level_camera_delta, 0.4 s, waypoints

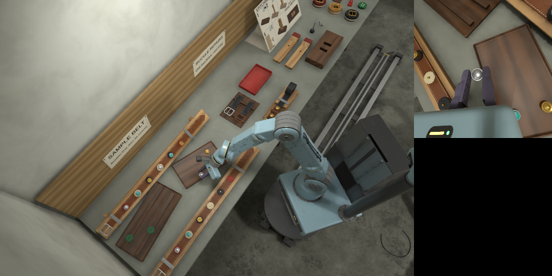R -91 1335 477, -70 65 -30, -40 0 92, 21. Base. Camera 1419, -4 89 44, 100 5 0

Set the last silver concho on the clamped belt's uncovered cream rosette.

R528503406500492499479
